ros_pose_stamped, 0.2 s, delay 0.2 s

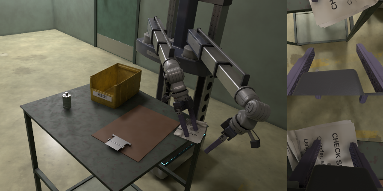R 607 550 16, 0 50 -86, 100 0 -1, 54. L 610 659 10, 0 -46 -89, -100 0 0, 79. Camera 1398 955 623, -67 -57 -47, -68 72 9
right_pose: {position: {x: 0.6066, y: 0.5497, z: 0.0161}, orientation: {x: -0.683, y: -0.682, z: -0.183, w: 0.186}}
right_gripper: {position: 0.0543}
left_pose: {position: {x: 0.6102, y: 0.6586, z: 0.0098}, orientation: {x: 0.686, y: -0.688, z: 0.168, w: 0.166}}
left_gripper: {position: 0.0786}

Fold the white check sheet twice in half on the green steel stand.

right_pose: {position: {x: 0.6068, y: 0.5505, z: 0.0155}, orientation: {x: -0.683, y: -0.683, z: -0.182, w: 0.184}}
right_gripper: {position: 0.0544}
left_pose: {position: {x: 0.6055, y: 0.6598, z: 0.0108}, orientation: {x: 0.703, y: -0.669, z: 0.176, w: 0.164}}
left_gripper: {position: 0.0696}
